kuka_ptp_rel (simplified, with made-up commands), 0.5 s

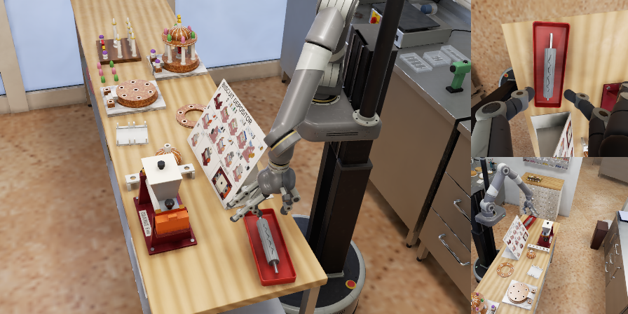R joints -74 29 -16 116 2 41 36, 297 416 170, 1 0 -100, 100 5 1, 56, tips 0 -41 176, 30 125 157, 0 39 178, -30 124 157. Torso joints 897. Base. Camera 625 1538 1333, -14 -76 -64, -99 13 5

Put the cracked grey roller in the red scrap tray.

PTP_REL {A1 0.02, A2 -0.33, A3 -0.09, A4 0.04, A5 -0.22, A6 0.33, A7 -0.09}
GRIP(56.5)
